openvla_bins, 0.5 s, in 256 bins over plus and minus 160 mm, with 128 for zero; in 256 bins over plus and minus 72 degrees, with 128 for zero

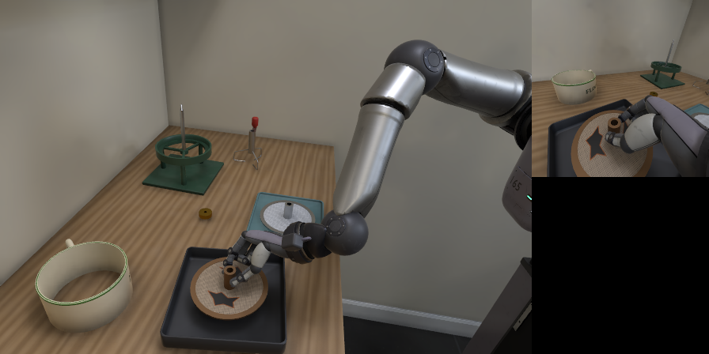R -57 162 558, -64 77 4, -54 -49 68, 7, tips 13 26 104, 13 52 105, 6 38 53, -8 36 47. Base. Camera 1359, 7 -85 -52

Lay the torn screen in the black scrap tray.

128 140 135 128 128 128 0 128 128 128 128 128 128 128 128 128 128 128 128 128 128 128
